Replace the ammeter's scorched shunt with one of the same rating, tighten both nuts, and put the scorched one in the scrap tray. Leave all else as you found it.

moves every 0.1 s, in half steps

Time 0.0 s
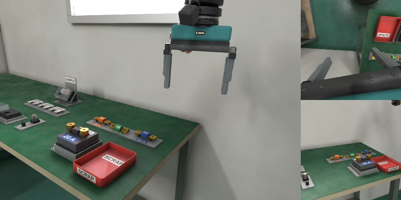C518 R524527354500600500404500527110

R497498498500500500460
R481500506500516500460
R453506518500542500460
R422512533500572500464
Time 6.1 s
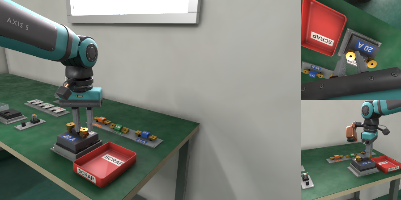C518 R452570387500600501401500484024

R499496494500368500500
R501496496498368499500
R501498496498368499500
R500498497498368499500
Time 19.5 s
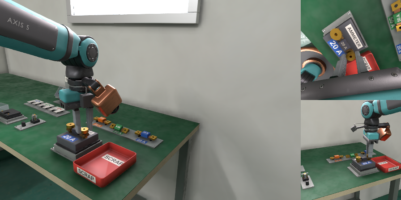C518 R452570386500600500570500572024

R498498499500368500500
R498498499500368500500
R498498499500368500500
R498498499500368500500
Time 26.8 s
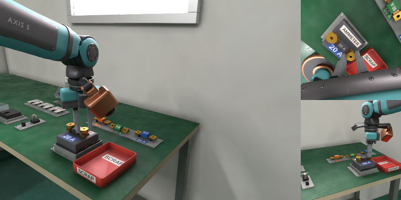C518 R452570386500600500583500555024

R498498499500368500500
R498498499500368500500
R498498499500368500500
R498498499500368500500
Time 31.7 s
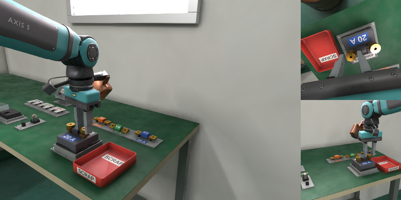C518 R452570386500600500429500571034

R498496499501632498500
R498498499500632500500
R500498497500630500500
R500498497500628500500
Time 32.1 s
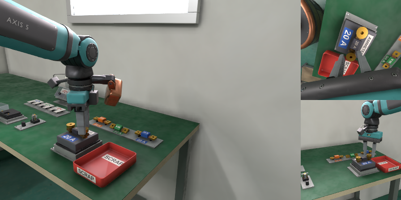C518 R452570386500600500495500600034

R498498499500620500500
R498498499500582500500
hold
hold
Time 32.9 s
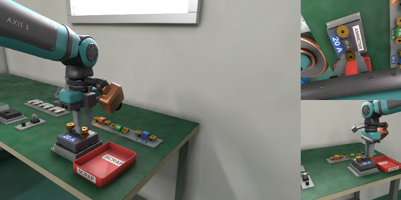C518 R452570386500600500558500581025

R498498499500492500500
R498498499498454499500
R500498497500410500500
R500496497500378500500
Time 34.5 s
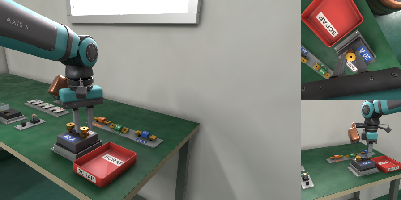C518 R452570386500600501422500438025

R498498499500368500500
R498498499498368499500
R500496497500368500500
R500496497500368500500
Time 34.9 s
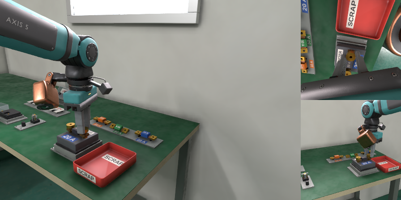C518 R452570386500600501494501400025

R500498497500370500500
R498498499498376499500
R498496499498388499500
R498486499498426499500
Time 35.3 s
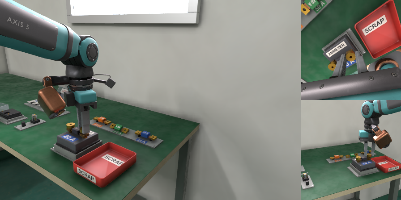C518 R452570386500600500564500423025

R500480497500464500500
R500480497
hold
hold
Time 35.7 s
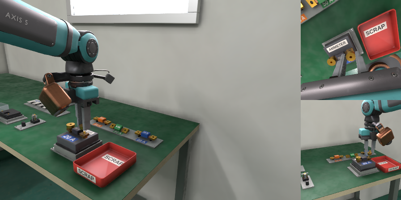C518 R452567386500600500570500429025

hold
R510496517500542500500
R521494532500582500500
R531494547500610500500
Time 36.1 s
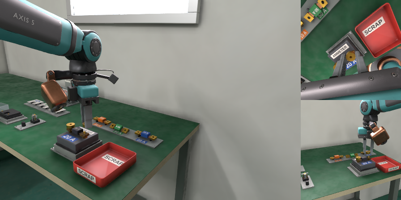C518 R454567390500600500545500411025

R531494549500616500500
R531492549501618498500
R531494549501618498500
R532496548501618498500
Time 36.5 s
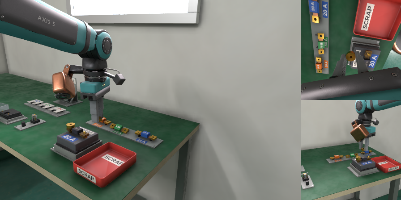C518 R460566399500600500473500404025

R531500547502618501500
R529512543502618501500
R523526536501618498500
R517542524501618498500
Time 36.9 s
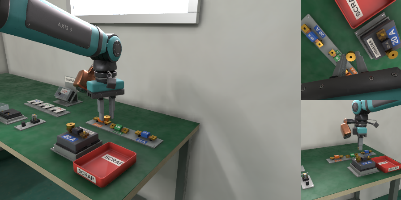C518 R465569406500600500419499441025

R508550513501616498500
R502554504501616498500
R500556500501616498500
R498556499500614500500
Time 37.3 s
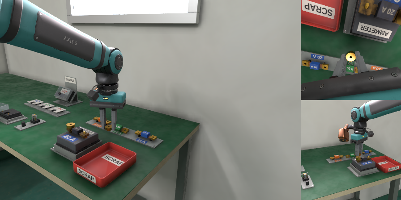C518 R466580408500600500402500520025

R498552499500604500500
R500540497500570500500
R498530499
R500514497501508498500
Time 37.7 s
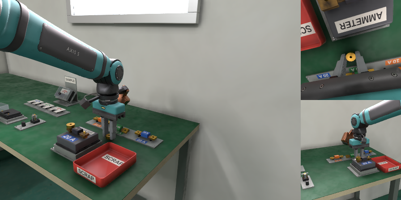C518 R466588408500600500417500556025

hold
R498500499
hold
hold
R498500499500500500513
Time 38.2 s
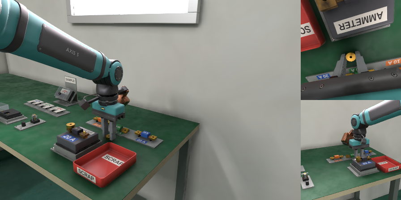C518 R466588408500600500418500557025

hold
hold
hold
R500484497500510500500
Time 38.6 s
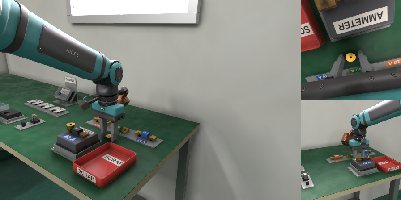C518 R466588408500600500418500557038

R500458497500530500500
R498434499500560500500
R498418499500590500500
R495416497500610500500
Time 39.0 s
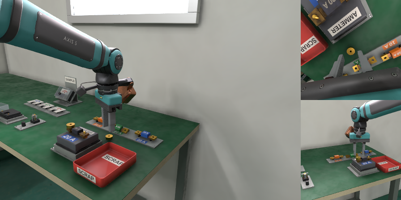C518 R466579408500600500440500580038

R487416493500620500500
R472430485500622500500
R450450477500622500500
R435472468500620500500
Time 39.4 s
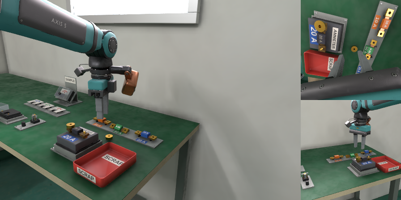C518 R461566406500600500512500599038

R428488463500618500500
R426496462498618499500
R428500463498616499500
R428500466500612500500
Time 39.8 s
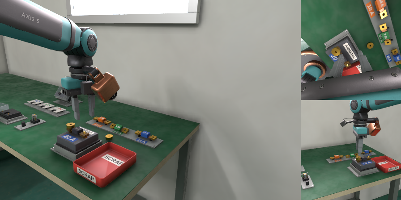C518 R447565399501600500582500557038

R435500468500604500500
R447498472500586503500
R468498482499552502500
hold
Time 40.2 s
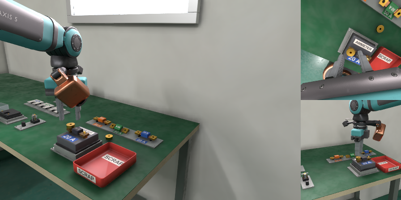C518 R438565395500600500599500513038

hold
hold
hold
R501512498
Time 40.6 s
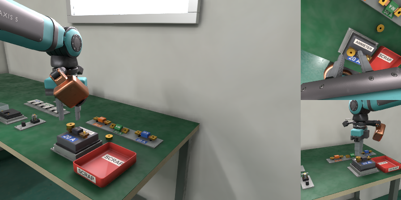C518 R438565395500600499599500513038

R501524498
R500530500
R498522499
R500512497
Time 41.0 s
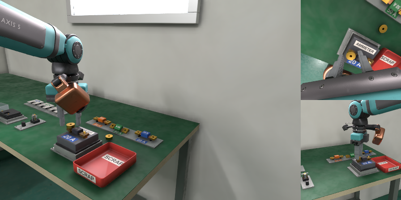C518 R438570395500600499599500513038

hold
hold
R498496499502500501462
hold
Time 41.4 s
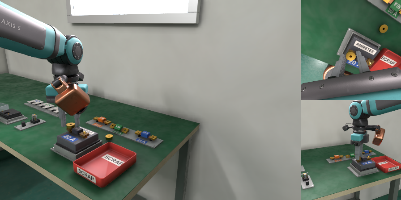C518 R438570395500600500599500513025

hold
hold
R500498497500492500500
R500498497500454500500
R500498497500410500500
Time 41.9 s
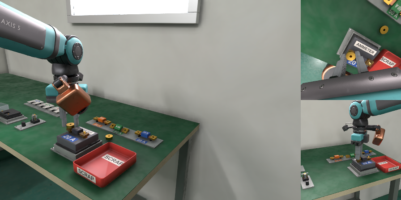C518 R438570395499600500599501516025

R500498497500378500500
R500498497500370500500
R500498497500368500500
R500498497501368498500
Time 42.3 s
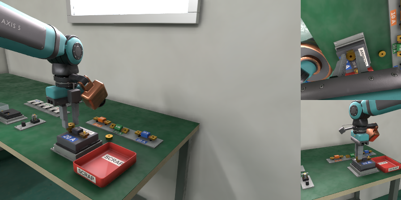C518 R438570395500600500554501584025

R500498497500368500500
R500498497500368500500
R500498497500368500500
R500498497500368500500
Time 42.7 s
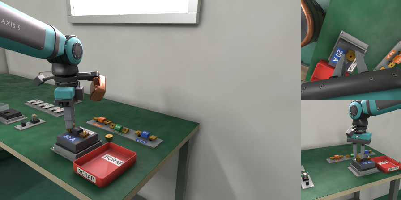C518 R438570395500600500473500596025

R500498497500368500500
R500498497500368500500
R500498497500368500500
R500498497500368500500
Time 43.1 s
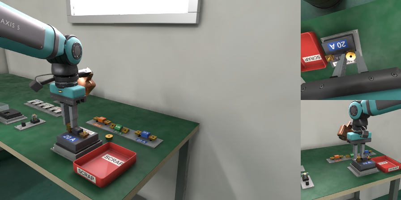C518 R438570395501600500411500545025

R500498497500368500500
R500498497500368500500
R500498497500368500500
R500498497500368500500
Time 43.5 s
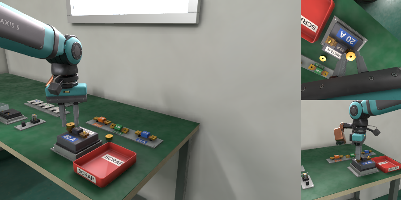C518 R438570395500600501407500464025

R500498497500368500500
R500498497498368499500
R500498497498368499500
R500498497498368499500
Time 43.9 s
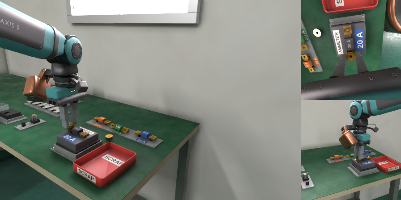C518 R438570395500600500465500406025

R500498497500368500500
R501498498500368500500
R501498498500368500500
R501498498500374500500
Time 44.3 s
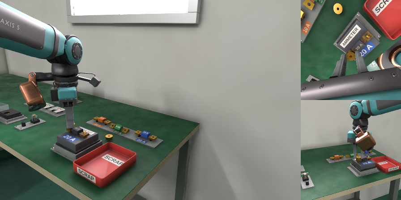C518 R438570395500600500546501411025

R500498497500408500500
R500498497500446500500
hold
hold
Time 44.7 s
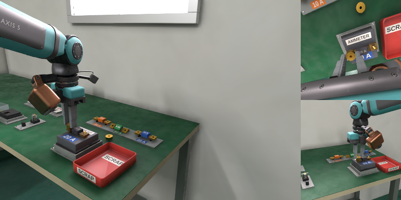C518 R438570395499600500579501439025

R501498498500498500500
hold
hold
R500498497500500500510
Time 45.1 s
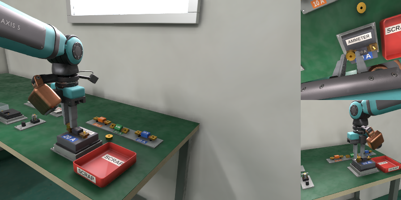C518 R438570395499600500580501440025

R500498497500500500509
hold
hold
R500496500500508500500
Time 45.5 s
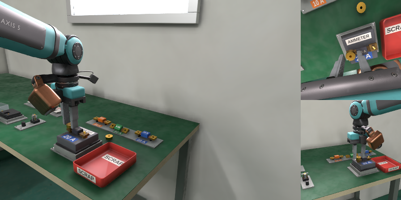C518 R438570395499600500580500439034

R500496500500548500500
R500498500500592500500
R500498497500622500500
R500498497500630500500
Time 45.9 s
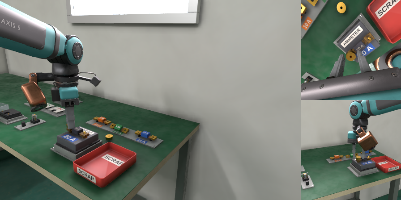C518 R438570395500600500535500406034

R500498497500632500500
R498498499500632500500
R498498499500632500500
R500498500500630500500
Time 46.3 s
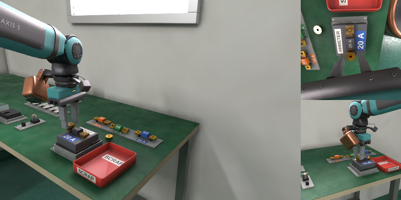C518 R438570395500600500463500407034

R501498498500630500500
R501498498501632498500
R500496497501632498500
R500496497501632498500
